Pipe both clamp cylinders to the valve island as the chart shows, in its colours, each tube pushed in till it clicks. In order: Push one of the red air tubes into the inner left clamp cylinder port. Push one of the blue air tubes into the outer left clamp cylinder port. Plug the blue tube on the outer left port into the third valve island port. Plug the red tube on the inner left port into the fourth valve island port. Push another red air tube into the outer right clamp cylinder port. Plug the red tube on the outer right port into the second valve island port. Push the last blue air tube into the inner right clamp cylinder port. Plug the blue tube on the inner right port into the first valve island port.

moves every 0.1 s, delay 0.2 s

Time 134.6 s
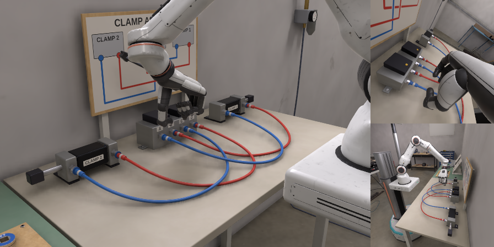C520 R494588500491599514572496570023t524536655i524598656m509561605r486557593l470555585e560466441

R528477481507498514500
R527480482506498512500
R525482484506498511500
R522484487505499509500
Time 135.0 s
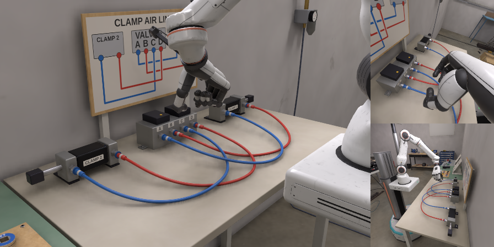C520 R504576493469592525569503572022t524536655i524598656m509561605r486557594l470555585e584454432

R519486488504499507500
R514489490502500504500
R511492493501500503500
R505496497
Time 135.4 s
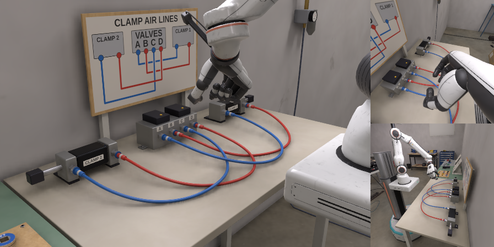C520 R513569486455584531566508575022t524536655i524598656m509561605r486557594l470555585e604452427

R502499500
R500499501
hold
hold
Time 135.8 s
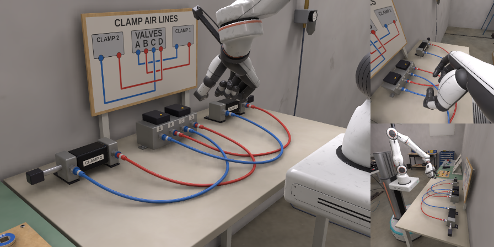C520 R516566484452582532565509575022t524536655i524598656m509561605r486557594l470555585e609452427

hold
R500500501
hold
hold
hold
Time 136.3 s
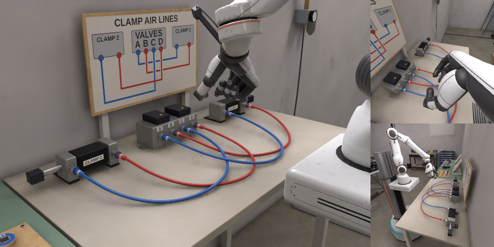C520 R516566485453582532566509575022t524536655i524598656m509561605r486557594l470555585e609452427

hold
hold
hold
hold
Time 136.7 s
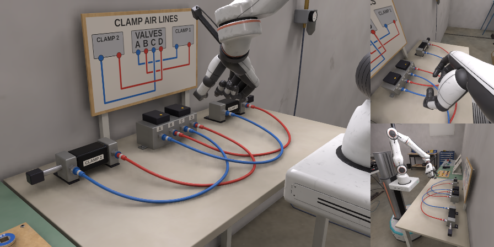C520 R516566485453582532566509575022t524536655i524598656m509561605r486557594l470555585e609452427

hold
hold
hold
hold
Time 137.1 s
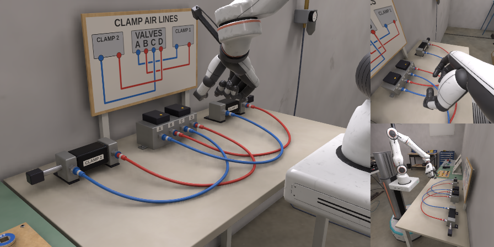C520 R516566485453582532566509575022t524536655i524598656m509561605r486557594l470555585e609452427

done
